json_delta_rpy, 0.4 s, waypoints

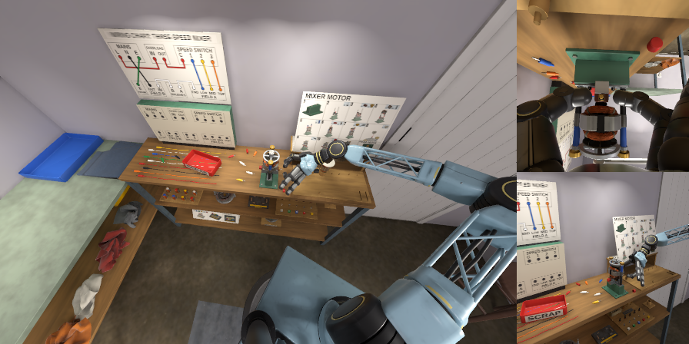R 537 411 78, -33 71 -62, -91 -41 1, 29, tips 0 -28 158, 30 123 159, 0 25 160, -30 123 159. Camera 14 242 805, 50 31 -81, 53 -85 0

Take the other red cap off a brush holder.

{"arm": {"position": {"x": 1.3, "y": -24.7, "z": 59.4}, "rotation": {"roll": -4.7, "pitch": -2.2, "yaw": 0.0}, "thumb": {"thumb_x": 0.0, "thumb_y": 0.1, "thumb_z": 0.1}, "index": {"index_x": 0.0, "index_y": 2.0, "index_z": -2.0}, "middle": {"middle_x": 0.0, "middle_y": 0.1, "middle_z": -0.1}, "ring": {"ring_x": 0.0, "ring_y": 2.0, "ring_z": -2.0}}}
